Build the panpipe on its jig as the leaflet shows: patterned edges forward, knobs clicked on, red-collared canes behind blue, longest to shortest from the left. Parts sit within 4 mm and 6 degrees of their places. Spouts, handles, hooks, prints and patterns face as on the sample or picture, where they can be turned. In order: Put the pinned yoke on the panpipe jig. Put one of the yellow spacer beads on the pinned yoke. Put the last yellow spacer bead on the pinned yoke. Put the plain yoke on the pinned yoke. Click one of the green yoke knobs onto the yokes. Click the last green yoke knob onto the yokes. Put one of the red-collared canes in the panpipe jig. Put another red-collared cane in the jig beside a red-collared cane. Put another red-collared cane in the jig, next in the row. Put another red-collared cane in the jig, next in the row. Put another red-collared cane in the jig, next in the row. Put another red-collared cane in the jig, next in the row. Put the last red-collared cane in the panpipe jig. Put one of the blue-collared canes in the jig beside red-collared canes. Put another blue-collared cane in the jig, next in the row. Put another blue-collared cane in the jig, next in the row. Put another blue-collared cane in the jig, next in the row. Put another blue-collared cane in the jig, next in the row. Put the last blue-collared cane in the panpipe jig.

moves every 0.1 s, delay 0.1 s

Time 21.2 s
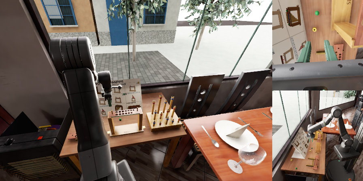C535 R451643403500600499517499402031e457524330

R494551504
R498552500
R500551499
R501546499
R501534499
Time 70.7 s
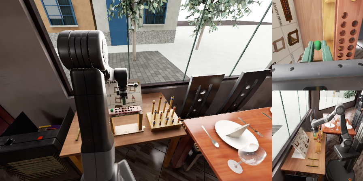C535 R481631396500600500518500402018e469519323

R538469477
R540476477
R536495479
R529514483
R516522491
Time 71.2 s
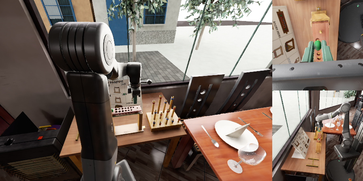C535 R499620386499600500518500402018e475514310

R505518496
R500510499
hold
R499500499
hold
hold
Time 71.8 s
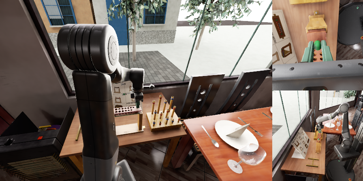C535 R504627383500600500518500402018e477515312

hold
R499502500
R499505500
R500507500
R500507499
R500507499
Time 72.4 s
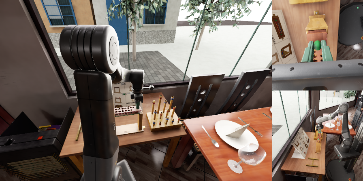C535 R504630383500600500518500402018e477516314

R499507499
R499507499
R499510499
R499511499
hold
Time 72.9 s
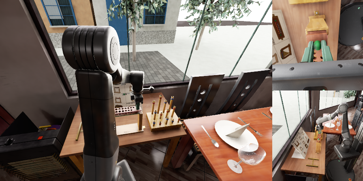C535 R504632384500600500518500402018e477516316

hold
R499505499
R499501499499501500511
R499500499
R499500499500500500500
hold
